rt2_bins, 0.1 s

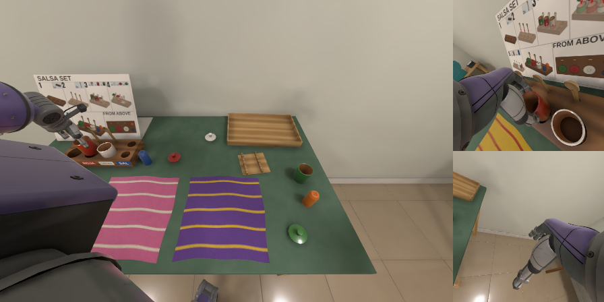R 458 -440 313, 0 0 -100, 100 0 0, 96, tips 15 -12 123, 21 106 124, 4 106 125, -13 107 122. L 248 758 111, 0 0 -100, -18 -98 0, 49, tips 15 -11 124, 24 -75 125, 6 -74 126, -10 -42 56. Base. Head 28 48. Camera 137 37 537, 59 31 -74, 47 -88 0

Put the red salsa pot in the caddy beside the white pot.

0 128 128 128 128 128 128 0 128 128 128 128 128 128 128 128 128 128 128 128 127 128 127 128 128 128 165 128 128 128 128 128 128 128 128 128 128 128 128 128 128 128 128 128
